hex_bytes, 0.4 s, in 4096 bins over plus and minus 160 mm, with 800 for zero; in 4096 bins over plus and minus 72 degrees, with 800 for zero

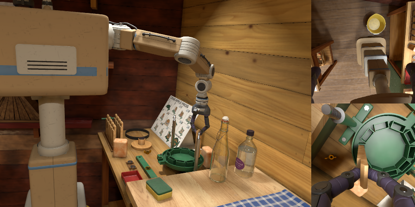R 242 441 1161, 0 100 -1, -84 1 54, 3, tips 0 -10 146, 0 10 147. L -658 -17 1305, 0 100 0, 94 0 33, 126, tips 0 75 146, 0 -74 147. Base. Camera 1476, 2 25 97, 100 -6 0

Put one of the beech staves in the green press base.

7FE7FD8807F3802801FFF800800800800800800800800800800800800000800800800800800800800800800
